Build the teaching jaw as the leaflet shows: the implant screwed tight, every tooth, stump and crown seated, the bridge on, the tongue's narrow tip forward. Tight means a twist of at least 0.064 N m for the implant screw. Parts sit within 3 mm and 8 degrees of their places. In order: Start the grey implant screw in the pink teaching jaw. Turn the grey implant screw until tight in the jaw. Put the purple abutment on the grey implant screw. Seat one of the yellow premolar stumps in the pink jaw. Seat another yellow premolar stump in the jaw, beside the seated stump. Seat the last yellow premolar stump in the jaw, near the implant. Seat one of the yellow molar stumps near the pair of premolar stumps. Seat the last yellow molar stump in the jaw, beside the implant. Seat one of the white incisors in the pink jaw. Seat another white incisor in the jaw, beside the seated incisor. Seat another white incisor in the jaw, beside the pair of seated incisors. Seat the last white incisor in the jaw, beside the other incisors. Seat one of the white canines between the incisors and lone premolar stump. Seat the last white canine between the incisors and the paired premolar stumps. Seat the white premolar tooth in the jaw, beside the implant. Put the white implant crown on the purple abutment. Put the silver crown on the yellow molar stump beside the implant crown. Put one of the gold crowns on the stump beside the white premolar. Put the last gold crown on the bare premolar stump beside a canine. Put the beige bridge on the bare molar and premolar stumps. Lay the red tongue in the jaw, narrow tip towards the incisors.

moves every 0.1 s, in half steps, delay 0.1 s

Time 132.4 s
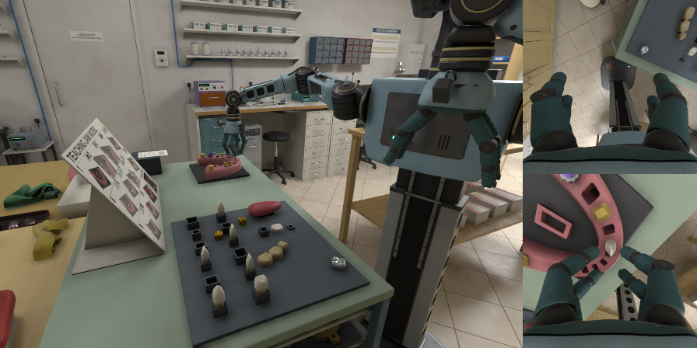C521 R474576526500600500555500583026t518479631i519521631m481520631r481479631e549505532 L570529349500600500431500572112t519566631i519434631m481434631r481566631e631507318

R545462386500508500500e525486505
R550476361500514500500e511492501
R551488347498518499500e493494496
R547494341498524499500e474500493
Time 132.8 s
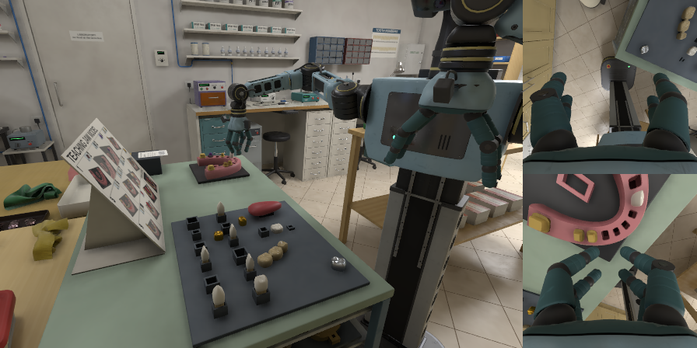C521 R480571508499600501559500580026t518479631i519521631m481521631r481479631e552503532 L570529349500600500431500572112t519566631i519434631m481434631r481566631e631507318

R544498339497526498500e455506486
R539500336498526499500e436514480
R532500335498526499500e415526468
R527500332498526499500
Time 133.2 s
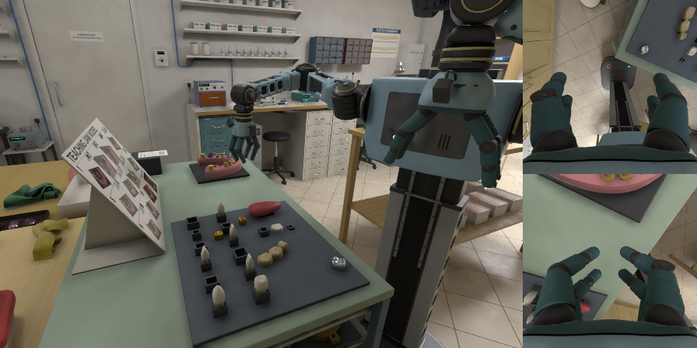C521 R487571481500600501570500571026t518479631i519521631m481521631r481479631e546504530 L570529349500600500431500572112t519566631i519434631m481434631r481566631e631507318

R523500332498526499500
R518500332498524499500
R515498332497524501500
R509498331497524501500
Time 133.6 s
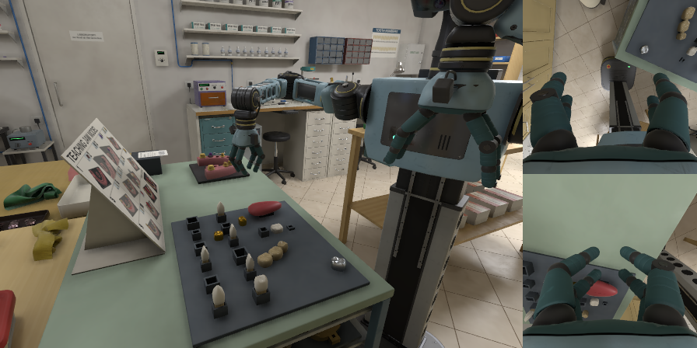C521 R490571453500600501580499560026t518479631i519521631m481521631r481479631e528511522 L570529349500600500431500572112t519566631i519434631m481434631r481566631e631507318

R505498331497524501500
R499498333497524501500e411568355
R497500333497524501500e430556347
R493500336499522502500
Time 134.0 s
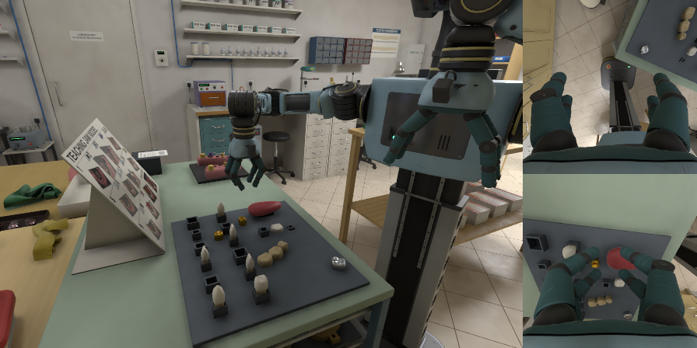C521 R490571421501600500589499546026t518479631i519521631m481521631r481479631e507527494 L570529349500600500431500572112t519566631i519434631m481434631r481566631e631507318

R491500339499518502500
R489502352499512502500
R486506369
R488514395
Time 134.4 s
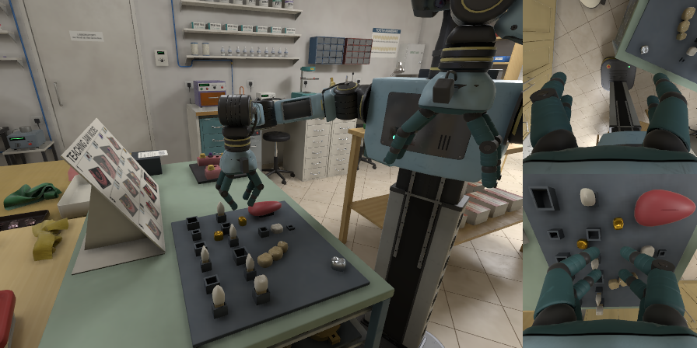C521 R488572395502600501592498538026t518479631i519521631m481521631r481479631e502532468 L570529349500600500431500572112t519566631i519434631m481434631r481566631e631507318

R491522422
R493528455
R497530480
R497524498
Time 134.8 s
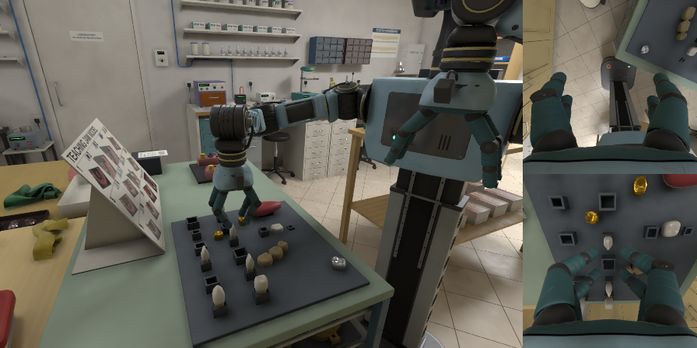C521 R486576385501600501592499538026t518479631i519521631m481521631r481479631e503533458 L570529349500600500431500572112t519566631i519434631m481434631r481566631e631507318

hold
hold
hold
hold
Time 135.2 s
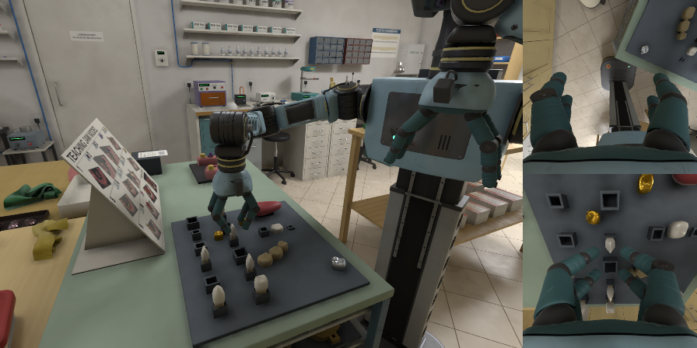C521 R486578385500600500592500538026t518479631i519521631m481521631r481479631e503533458 L570529349500600500431500572112t519566631i519434631m481434631r481566631e631507318

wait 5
R503510502
R505522503
R505532503
R503536502
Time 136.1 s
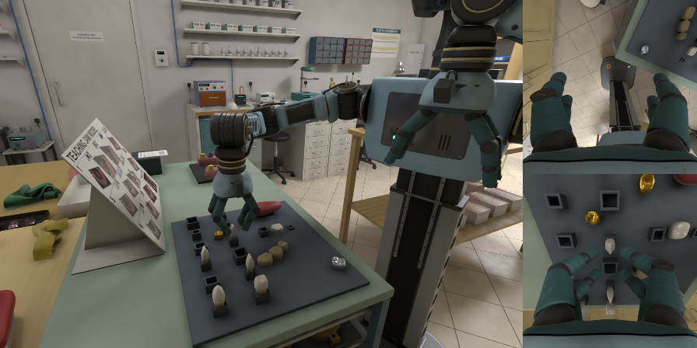C521 R486580385500600500592500538026t518479631i519521631m481521631r481479631e504535459 L570529349500600500431500572112t519566631i519434631m481434631r481566631e631507318

R502532501
R502526501
R502514501
hold
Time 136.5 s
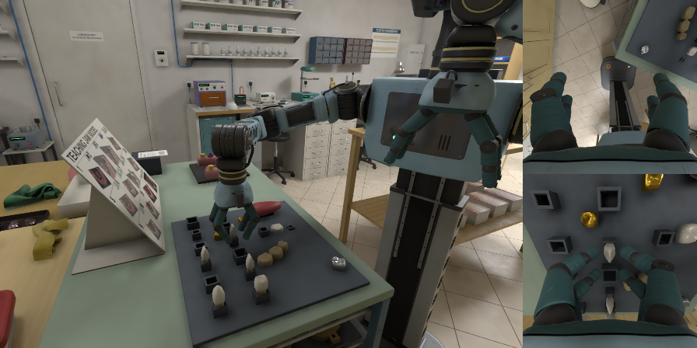C521 R486585385500600500592500538026t518479631i519521631m481521631r481479631e504536459 L570529349500600500431500572112t519566631i519434631m481434631r481566631e631507318

hold
hold
Rt500506500i500495500m500496500r500504500
hold
Rt500506500i500495500m500496500r500504500
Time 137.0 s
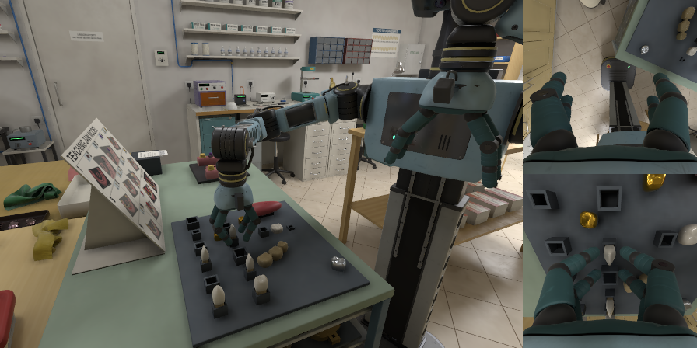C521 R486586385500600500592500538024t518480631i519520631m481520631r481480631e504536459 L570529349500600500431500572112t519566631i519434631m481434631r481566631e631507318

Rt500506500i500495500m500496500r500504500
Rt500505500i500495500m500496500r500504500
Rt500502500i500498500m500496500r500504500
Rt500500499i500500499m500496500r500504500
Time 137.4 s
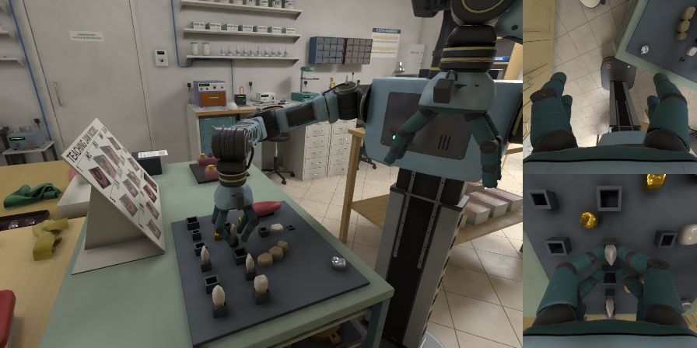C521 R486586385500600500592500538012t518487632i519516632m481514631r481485631e504536459 L570529349500600500431500572112t519566631i519434631m481434631r481566631e631507318

Rt500503499i500496499m500499500r500501500
Rt500507498i500491497m500495498r500505498
Rt500509497i500488496m500492497r500508497
Ri500488496m500493497r500507497
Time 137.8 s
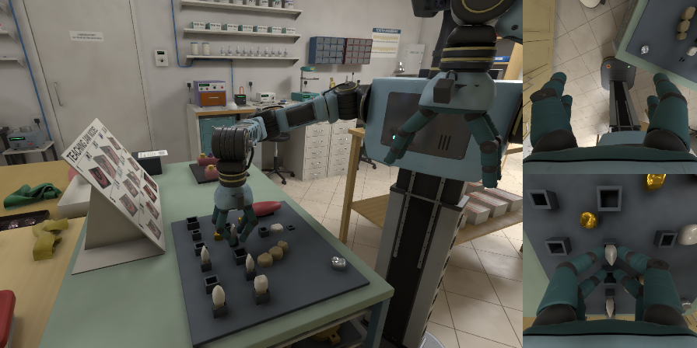C521 R486586385500600500592500538011t518488631i519515631m481512630r481488630e504536459 L570529349500600500431500572112t519566631i519434631m481434631r481566631e631507318

R503490502
R503480502
R502464501
R502454501
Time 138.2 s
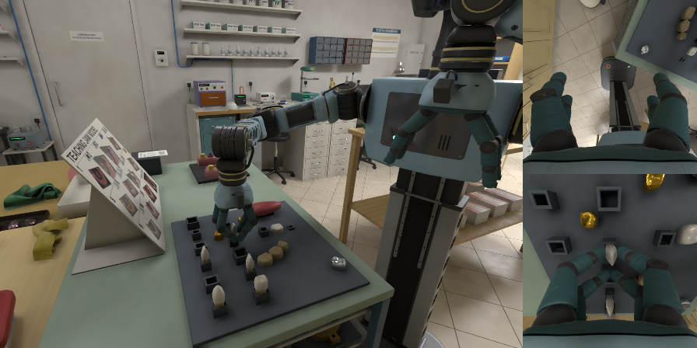C521 R486584385500600500592500538010t518489631i519515631m481507629r481493629e504536459 L570529349500600500431500572112t519566631i519434631m481434631r481566631e631507318

R503440504
R500432512
R500426530
R498428554
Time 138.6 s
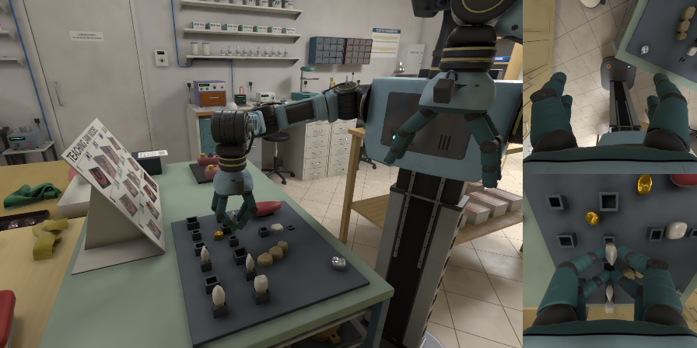C521 R486574386500600500592500538010t518489631i519515631m481507629r481493629e503532460 L570529349500600500431500572112t519566631i519434631m481434631r481566631e631507318

R495438582
R495450605500498500500
R491468623501496498500
R491480632501494498500
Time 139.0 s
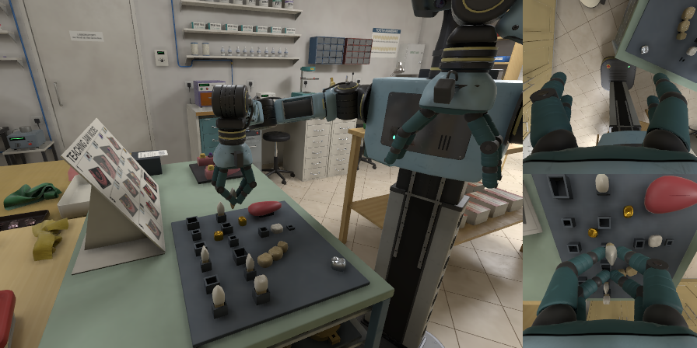C521 R485564399499600499592501539010t518489631i519515631m481507629r481493629e502528475 L570529349500600500431500572112t519566631i519434631m481434631r481566631e631507318

R491492639501492498500
R493496640503492499500
R493498640503492499500
R493500640503492499500
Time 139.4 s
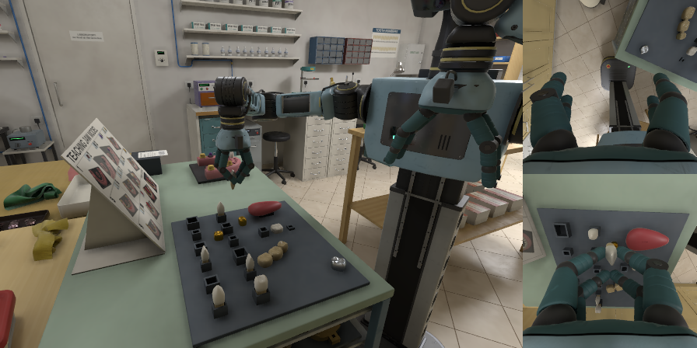C521 R483563422499600499590501543010t518489631i519515631m481507629r481493629e508525496 L570529349500600500431500572112t519566631i519434631m481434631r481566631e631507318

R491500639501492498500
R491498639501490498500
R491498639501490498500
R491498639503492499500
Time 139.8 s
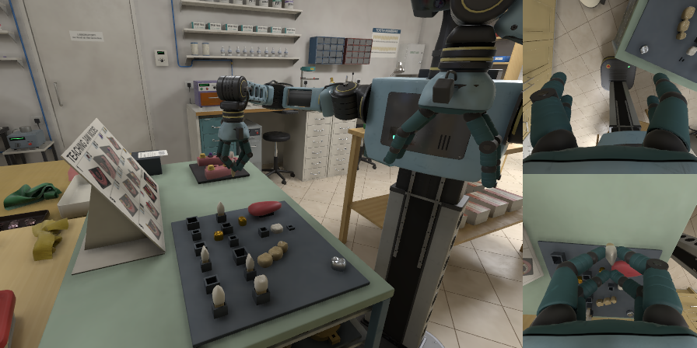C521 R481563446500600499588500547010t518489631i519515631m481507629r481493629e520516515 L570529349500600500431500572112t519566631i519434631m481434631r481566631e631507318

R494498639502492501500
R494498639502492501500e583460557
R494498639500492500500e580472549
R492498638500492500500e573476538
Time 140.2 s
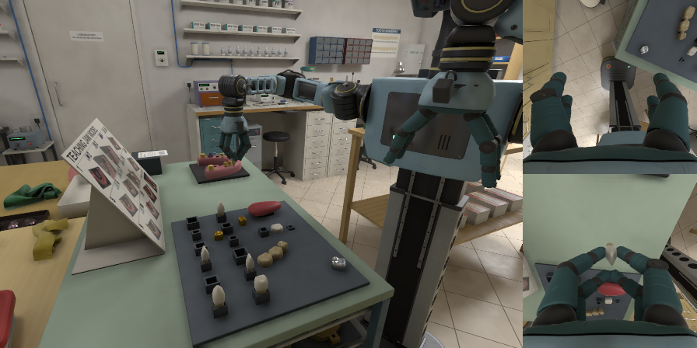C521 R480563466500600500586500551010t518489631i519515631m481507629r481493628e531510523 L570529349500600500431500572112t519566631i519434631m481434631r481566631e631507318

R492498638502492501500e568478531
R492498638502492501500
R493498636
R493500636502494501500
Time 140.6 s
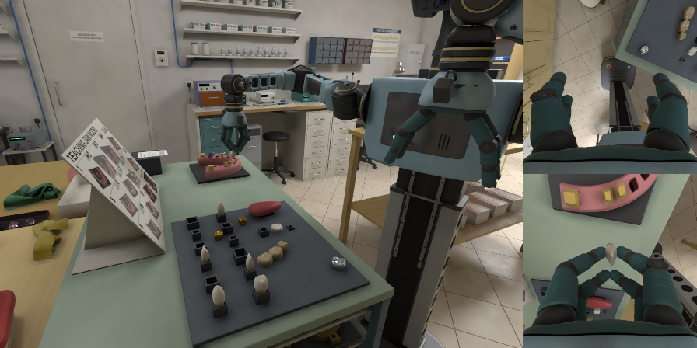C521 R478563489500600499583500555010t518489631i519515631m481507629r481493628e544506530 L570529349500600500431500572112t519566631i519434631m481434631r481566631e631507318

R492504630
R494508622503496499500
R495512603e513506505
R495518582
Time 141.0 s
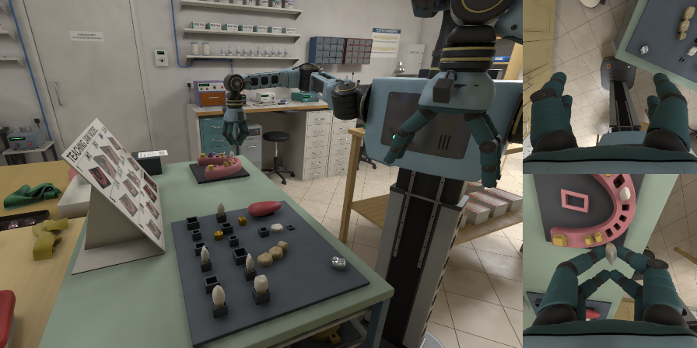C521 R476564512500600499582500558010t518489631i519515631m481507629r481493629e550504532 L570529349500600500431500572112t519566631i519434631m481434631r481566631e631507318

R498522556
R499522534
R502516517
hold
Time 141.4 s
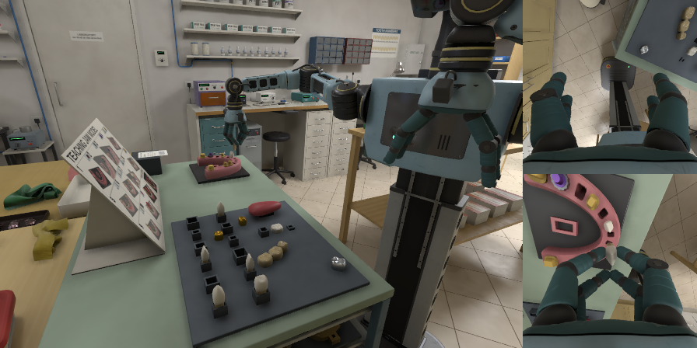C521 R475567523501600499581500558010t518489631i519515631m481507629r481493628e551505532 L570529349500600500431500572112t519566631i519434631m481434631r481566631e631507318

hold
hold
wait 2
R502498497
hold
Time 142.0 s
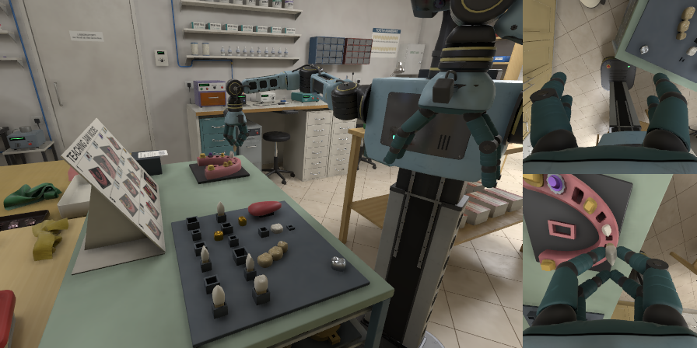C521 R475568524501600500581499558010t518489631i519515631m481507629r481493629e551505532 L570529349500600500431500572112t519566631i519434631m481434631r481566631e631507318

hold
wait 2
R502504501
R502514501
R500526500
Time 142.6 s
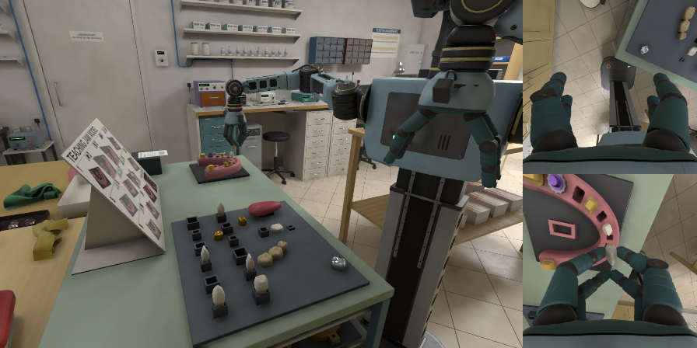C521 R475569524501600500581499558010t518489631i519515631m481507629r481493629e551505532 L570529349500600500431500572112t519566631i519434631m481434631r481566631e631507318

R503534499
R503542499
R503546499
R503544499
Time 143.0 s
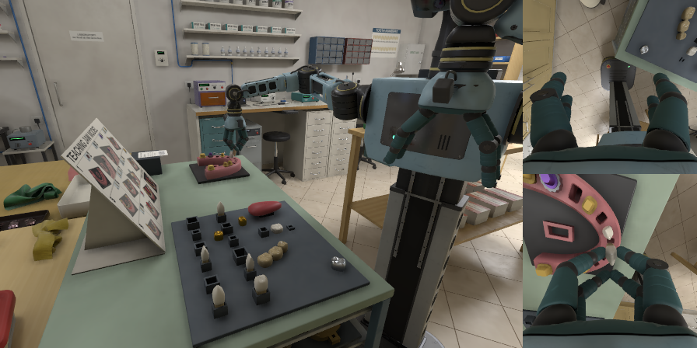C521 R475575524501600500581499558010t518489631i519515631m481507629r481493628e550506532 L570529349500600500431500572112t519566631i519434631m481434631r481566631e631507318

R503538499
R503530499
R503522499
R503512499
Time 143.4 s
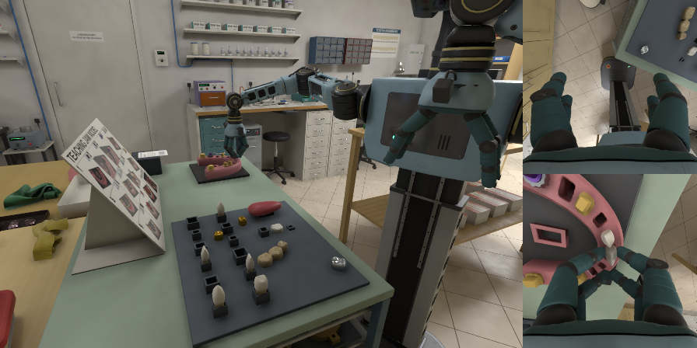C521 R475582524501600500581499558010t518489631i519515631m481507629r481493629e548507532 L570529349500600500431500572112t519566631i519434631m481434631r481566631e631507318

hold
R503500499t500506498i500487495
hold
hold
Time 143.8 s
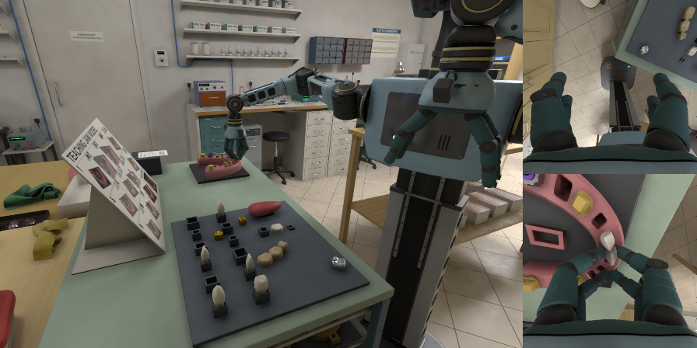C521 R475583524501600500582499558010t518489631i519515631m481507629r481493629e548507532 L570529349500600500431500572112t519566631i519434631m481434631r481566631e631507318

Rt500503499i500494498m500499500r500501500
Rt500501500i500501500m500499500r500499500
R503498499t500498500i500502500m500502500r500498500
Rt500496500i500504500m500504500r500496500
Rt500490500i500508500m500510501r500491501
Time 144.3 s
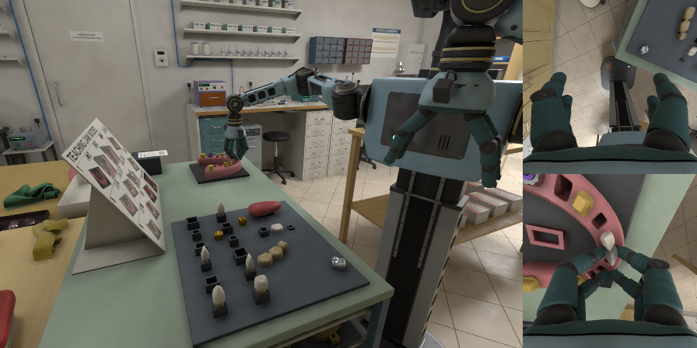C521 R475583524501600500581499558014t518487631i519517631m481508629r481492629e548507532 L570529349500600500431500572112t519566631i519434631m481434631r481566631e631507318

Ri500507500m500510502r500490502
Rt500495500i500502500m500509502r500492502
Rm500506501r500494501
R502490501
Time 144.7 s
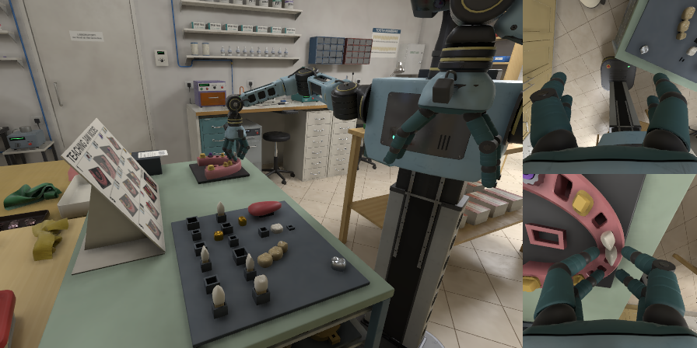C521 R475583524501600500581499558028t518479631i519523632m481517630r481483630e548507532 L570529349500600500431500572112t519566631i519434631m481434631r481566631e631507318

R502476501
R502458492e510500503
R503444474
R503446442
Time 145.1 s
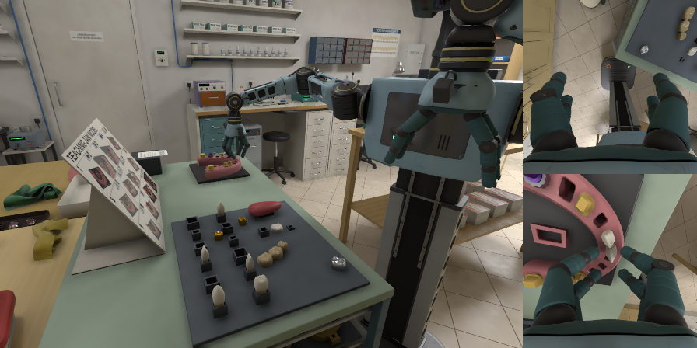C521 R475579523500600500581500558027t518478631i519522631m481520631r481479631e549507532 L570529349500600500431500572112t519566631i519434631m481434631r481566631e631507318

R502460402
R502476368498502499500
R500488347495504497500
R500494340493506496500
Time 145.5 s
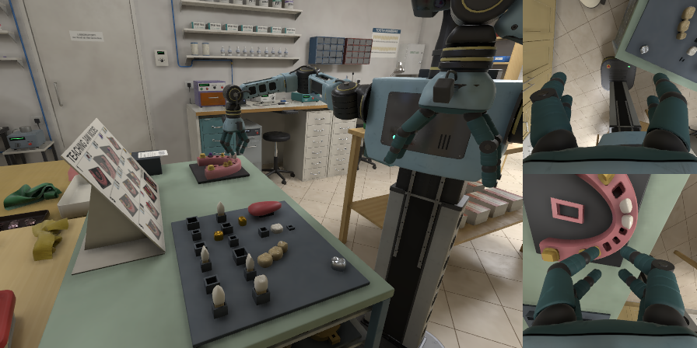C521 R475572507500600500582500557027t518478631i519522631m481521631r481479631e545506530 L570529349500600500431500572112t519566631i519434631m481434631r481566631e631507318

R501496338491508495500e430530473
R502496336491508495500
R502496336491508495500
R501498334491508495500
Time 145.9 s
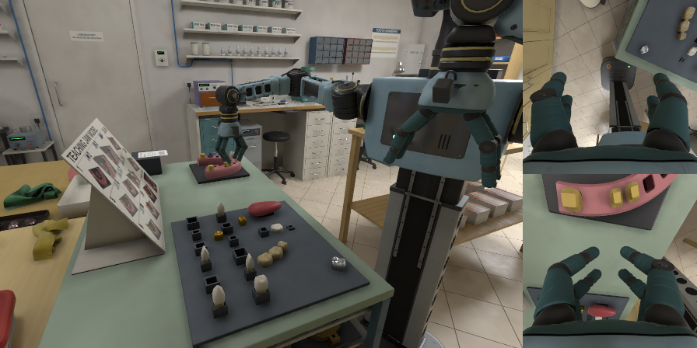C521 R474572483503600497584500554027t518478631i519522631m481521631r481479631e536510527 L570529349500600500431500572112t519566631i519434631m481434631r481566631e631507318

R501498334491508495500
R500498335491508495500
R502496336490510497500
R502496336489510496500
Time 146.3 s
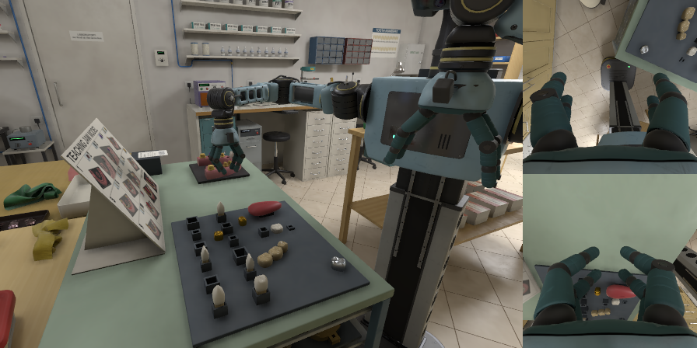C521 R474572451506599492587499550027t518478631i519522631m481521631r481479631e518518513 L570529349500600500431500572112t519566631i519434631m481434631r481566631e631507318

R502496336490510497500
R502496336490508497500
R502498336490508497500
R500498335489508499500
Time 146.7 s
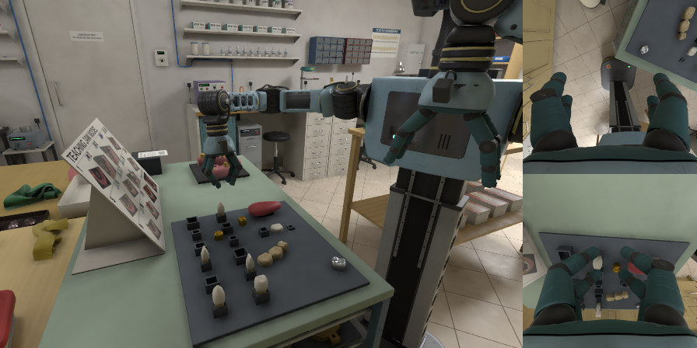C521 R474571423508599487589499545027t518478631i519522631m481521631r481479631e507525494 L570529349500600500431500572112t519566631i519434631m481434631r481566631e631507318

R500498335489508499500
R501498338489508499500
R503498339491508500500
R502500348493508501500
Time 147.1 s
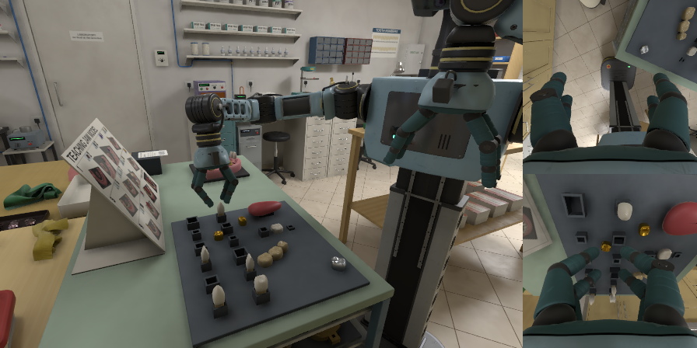C521 R473571395510598481591499541027t518478631i519522631m481521631r481479631e502529470 L570529349500600500431500572112t519566631i519434631m481434631r481566631e631507318

R502506361495506502500
R502510382
R502516402496502503500
R500522429
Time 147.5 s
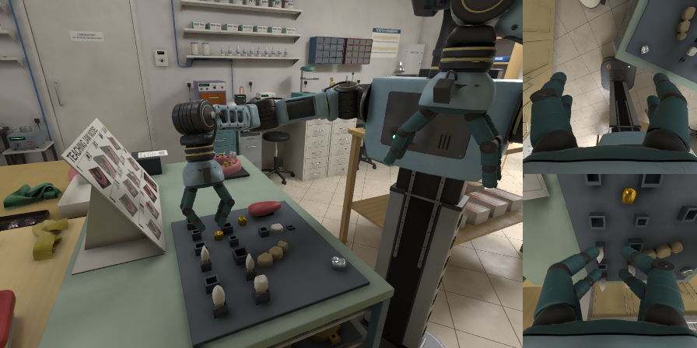C521 R473572372511597479592498538027t518478631i519522631m481521631r481479631e505528449 L570529349500600500431500572112t519566631i519434631m481434631r481566631e631507318

R499526456
R499522477
hold
hold
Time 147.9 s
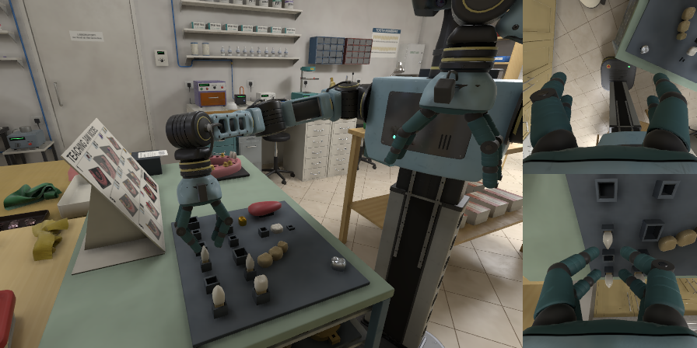C521 R474576364510597478593499538027t518478631i519522631m481521631r481479631e507528443 L570529349500600500431500572112t519566631i519434631m481434631r481566631e631507318

hold
hold
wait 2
R500500504
hold
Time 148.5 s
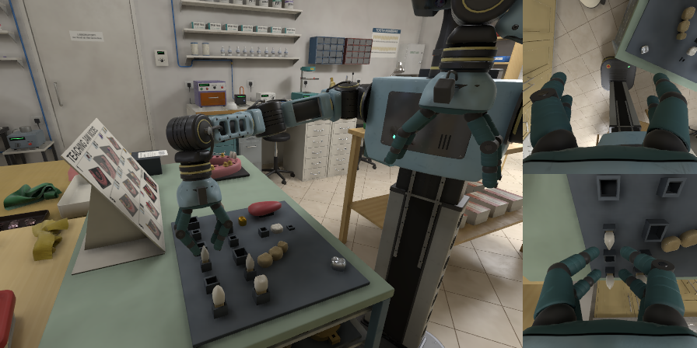C521 R473577364509597478593500538027t518478631i519522631m481521631r481479631e507529442 L570529349500600500431500572112t519566631i519434631m481434631r481566631e631507318

hold
hold
hold
R503508502
R503520502
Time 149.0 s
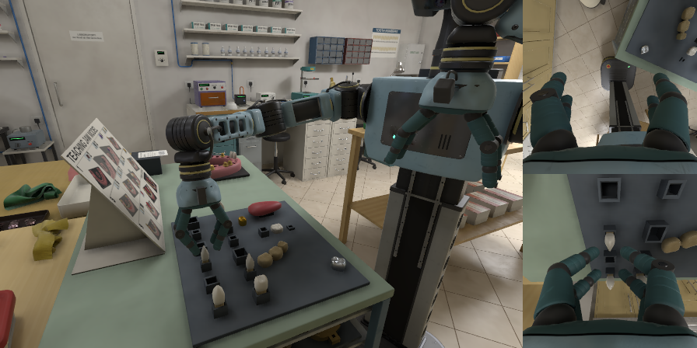C521 R473577364509597478593500538027t518478631i519522631m481521631r481479631e507529443 L570529349500600500431500572112t519566631i519434631m481434631r481566631e631507318

R503532502
R503534502
R503532502
R503522502
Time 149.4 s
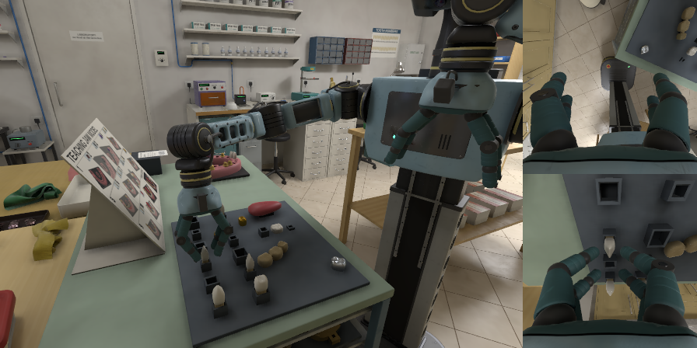C521 R473581364509597478593500538027t518478631i519522631m481521631r481479631e507530443 L570529349500600500431500572112t519566631i519434631m481434631r481566631e631507318

R503514504
hold
hold
R502498501
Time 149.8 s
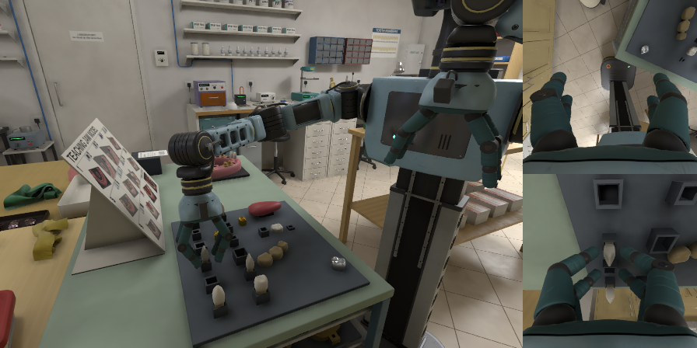C521 R473585364509597478593500538027t518478631i519522631m481521631r481479631e507532443 L570529349500600500431500572112t519566631i519434631m481434631r481566631e631507318

hold
hold
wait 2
Rt500506499i500494499m500496500r500504500
hold
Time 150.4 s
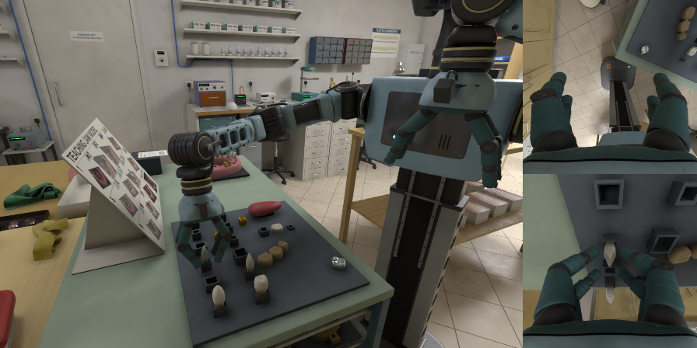C521 R473584364509597478593500538025t518480631i519521631m481520631r481480631e507532442 L570529349500600500431500572112t519566631i519434631m481434631r481566631e631507318

Rt500506500i500494500m500496501
Rt500504500i500495500m500496500r500504500
Rt500504500i500496500m500495500r500504500
Rt500505500i500495500m500495500r500504500
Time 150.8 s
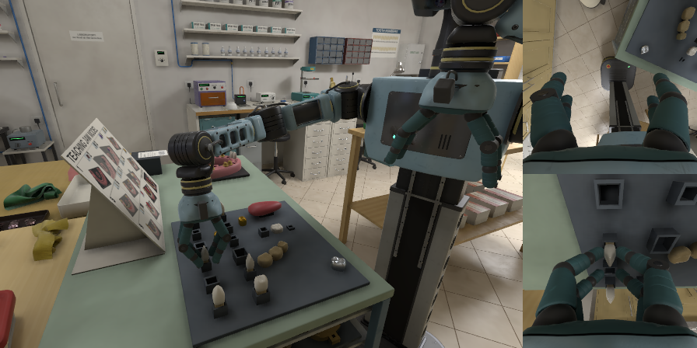C521 R473584364509597478593500538012t518486631i519515631m481515631r481485631e507532442 L570529349500600500431500572112t519566631i519434631m481434631r481566631e631507318

Rt500499500i500500499m500495500r500504500
Rt500499500r500504501
Rt500504498i500493498m500496498r500503499
Rt500509497i500488496m500493496r500507496
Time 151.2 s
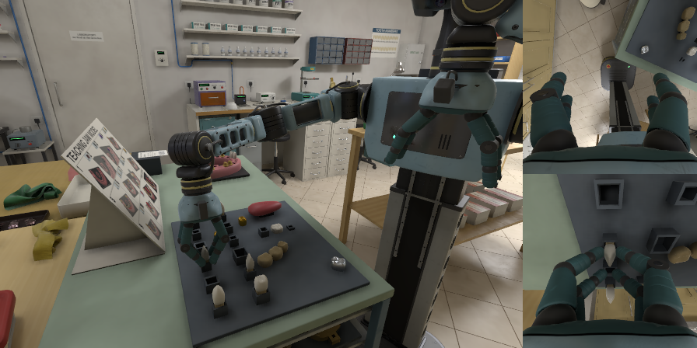C521 R473584364509597478593500538012t518486631i519514631m481510631r481489631e507532442 L570529349500600500431500572112t519566631i519434631m481434631r481566631e631507318

Rm500493496
R503490502m500495498
R503478502i500489496r500503499
R503464502
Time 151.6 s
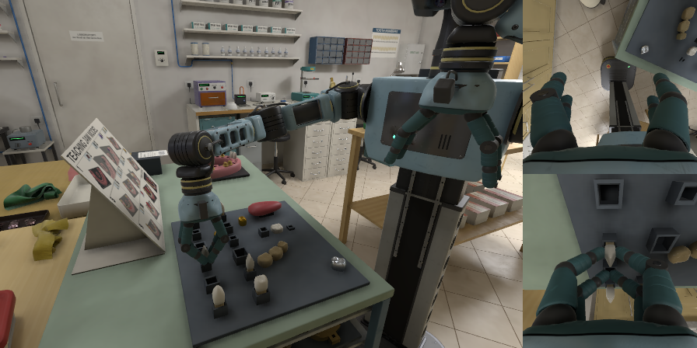C521 R473584364509597478593500538010t518488631i519514631m481506628r481493628e507532443 L570529349500600500431500572112t519566631i519434631m481434631r481566631e631507318

R503452504
R502438505
R502428513
R502424533
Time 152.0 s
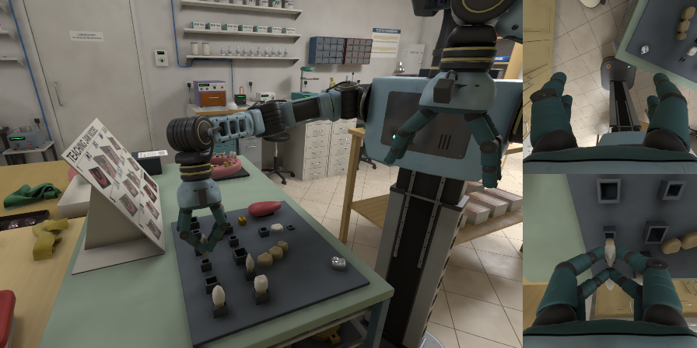C521 R473574365509597478593500538010t518488631i519514631m481506629r481492629e506528444 L570529349500600500431500572112t519566631i519434631m481434631r481566631e631507318

R505426558
R503438589500502500500
R504452612
R503470630501504498500
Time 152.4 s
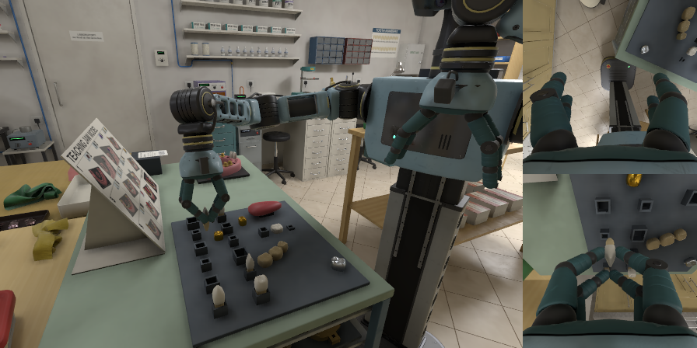C521 R473564374508597477593501537010t518488631i519514631m481506629r481492629e503525452 L570529349500600500431500572112t519566631i519434631m481434631r481566631e632507318

R504482637501504498500
R504494642502506497500
R505496643501506498500
R505500643502506497500
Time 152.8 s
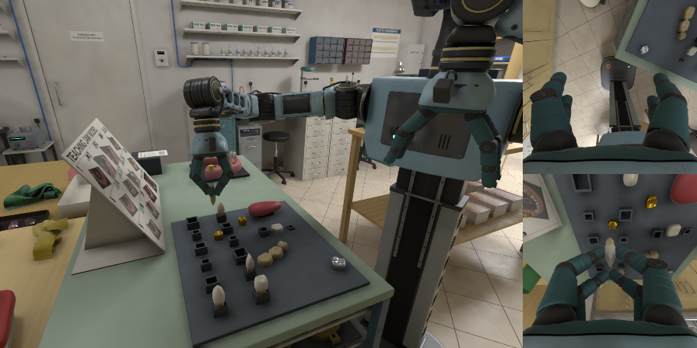C521 R473561400507597477594501534010t518488631i519514631m481506629r481492629e503526480 L570529349500600500431500572112t519566631i519434631m481434631r481566631e631507318

R505500643501506498500
R504500644
R504498644501506498500
R504498644
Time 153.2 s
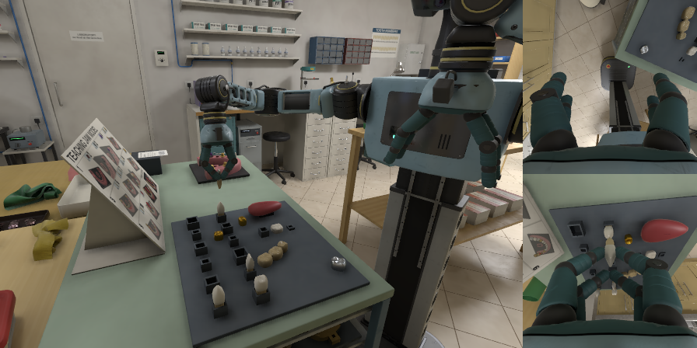C521 R474561424507597476595501531010t518488631i519514631m481506629r481492629e510522501 L570529349500600500431500572112t519566631i519434631m481434631r481566631e631507318

R505498643501506498500
R505498643501506498500
R505498643501506498500e574466578
R504498642501506498500
